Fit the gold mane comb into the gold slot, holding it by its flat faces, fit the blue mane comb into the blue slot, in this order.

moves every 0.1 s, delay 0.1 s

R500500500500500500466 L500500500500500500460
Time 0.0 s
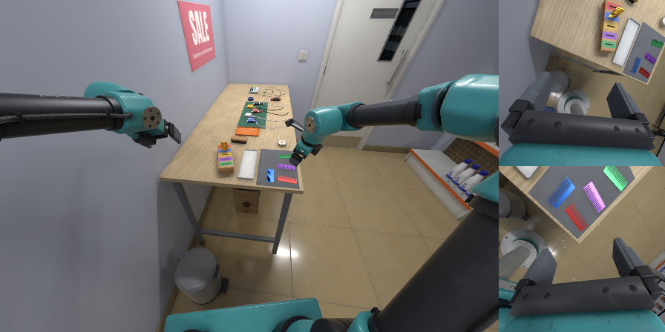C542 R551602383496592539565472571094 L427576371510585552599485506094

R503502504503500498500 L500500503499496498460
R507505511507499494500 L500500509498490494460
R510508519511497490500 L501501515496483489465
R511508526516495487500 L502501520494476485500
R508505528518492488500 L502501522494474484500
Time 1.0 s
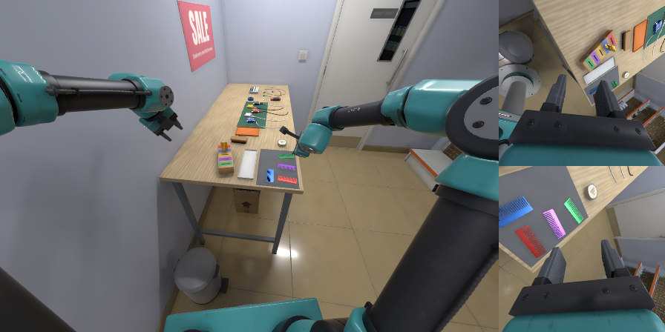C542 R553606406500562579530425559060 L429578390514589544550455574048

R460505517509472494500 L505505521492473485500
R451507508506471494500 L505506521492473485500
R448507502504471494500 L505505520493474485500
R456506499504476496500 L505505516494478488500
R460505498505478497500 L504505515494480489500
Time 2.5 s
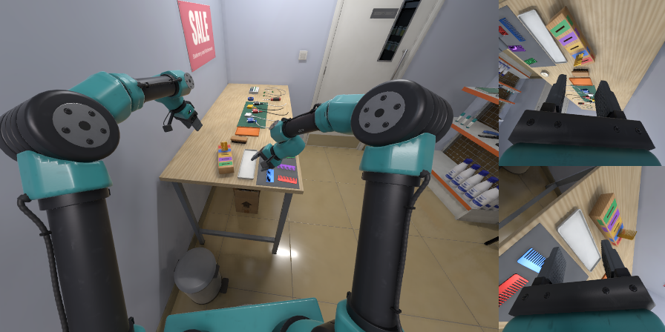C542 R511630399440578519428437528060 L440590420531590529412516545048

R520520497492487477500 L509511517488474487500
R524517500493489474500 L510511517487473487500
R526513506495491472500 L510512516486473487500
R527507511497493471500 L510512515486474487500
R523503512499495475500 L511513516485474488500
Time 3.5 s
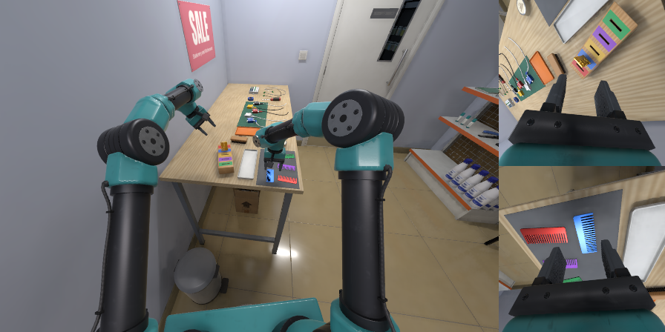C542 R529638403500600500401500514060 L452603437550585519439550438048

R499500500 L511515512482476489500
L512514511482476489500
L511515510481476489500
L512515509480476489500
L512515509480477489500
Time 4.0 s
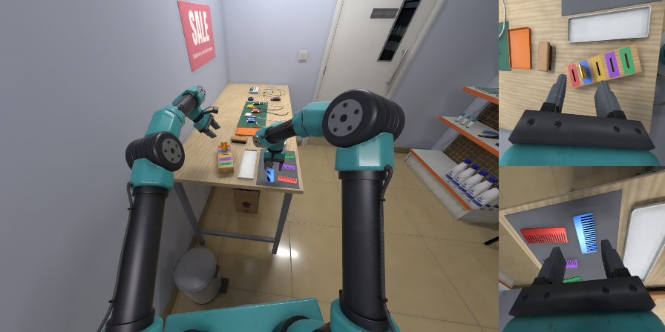C542 R529638403500600500401500514060 L458611443559579514486528405048

L512515508480478490500
L509513506482482492500
L507510504487487494500
L503505503493492496500
L501502501
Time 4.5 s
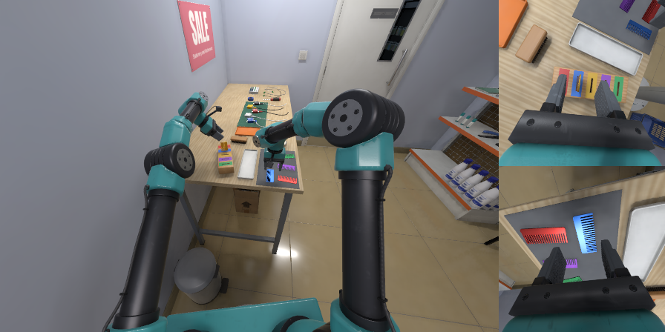C542 R529638403500600500401500514060 L462617446566574511516501401048

hold
L500499500500500500500
hold
L500500500500500500478
L503507501500501500500
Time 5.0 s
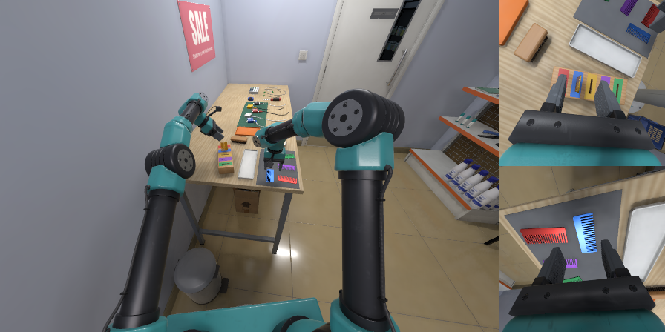C542 R529638403500600500401500514060 L462617446566574511517500401048

L506515503
L508521503500501500500
L507522502
L506522502
L506521501
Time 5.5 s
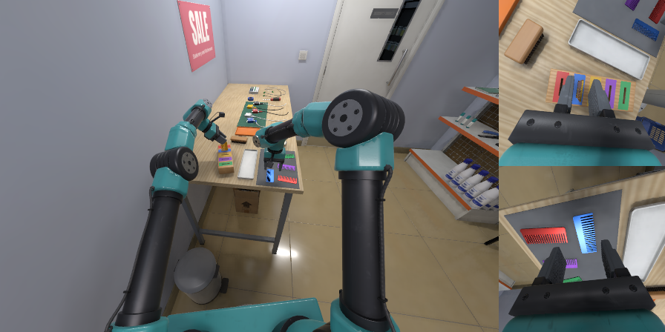C542 R529638403500600500401500514060 L466627447566574510516500401026

L506518500
L504513500
L502508501
hold
L500500500
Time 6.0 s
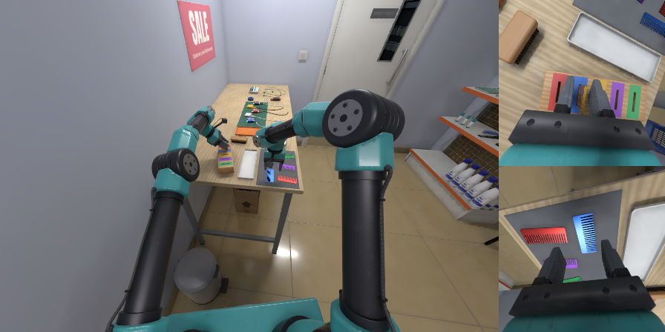C542 R529638403500600500401500514060 L468634447566574510516500401026

hold
L500499500500500500474
hold
L500500500
hold
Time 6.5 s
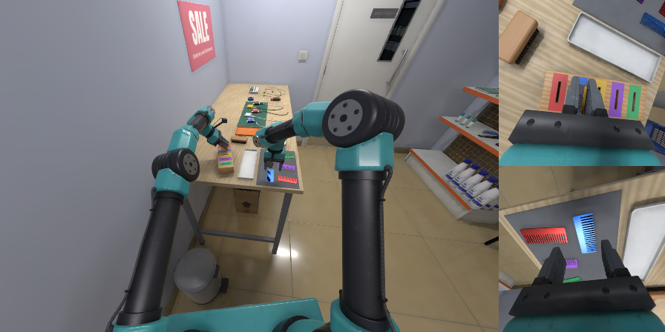C542 R529638403500600500401500514060 L468633447566574510516500401003

hold
hold
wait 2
L500493500
L500485500
L500476500
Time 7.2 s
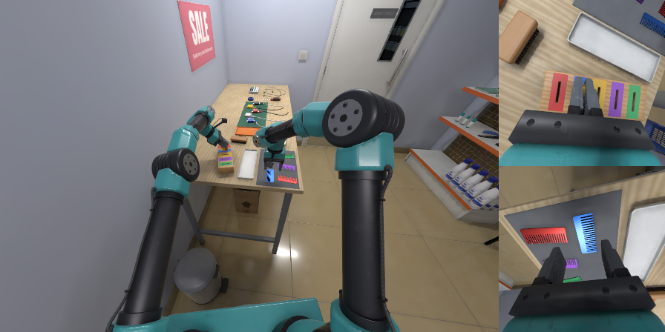C542 R529638403500600500401500514060 L468631447566574510516500401003

L500473499
L501476492
L503485485
L504492479
L504501478
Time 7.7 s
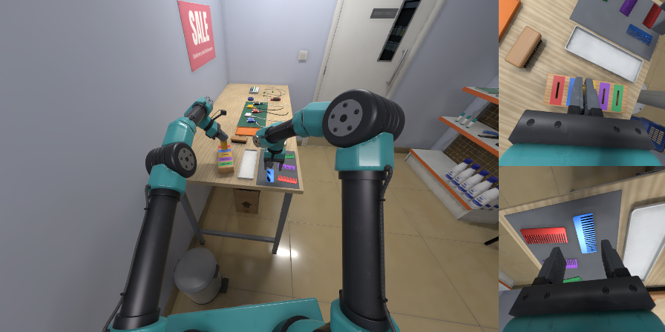C542 R529638403500600500401500514060 L468621443566574511516500401003

L502505485
L501507493
hold
hold
hold
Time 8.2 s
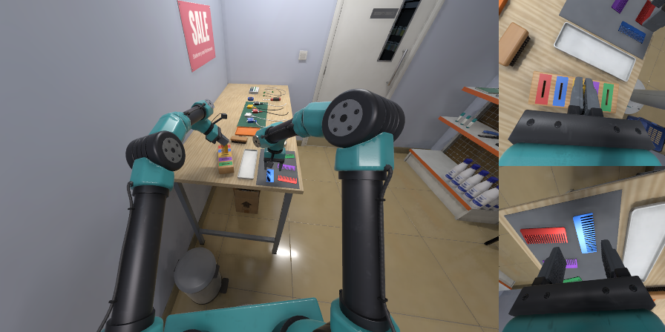C542 R529638403500600500401500514060 L469623437566574511516500401003

L500502500
L499504500
L499505500
L500505500
L500506500
